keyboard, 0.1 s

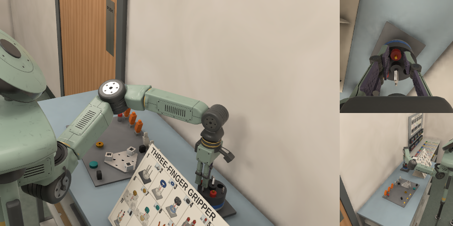R 198 898 1063, 0 100 1, 54 0 84, 28. Base. Camera 1014, 5 52 85, 100 -9 0

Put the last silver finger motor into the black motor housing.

> a5 r10 w8 z3
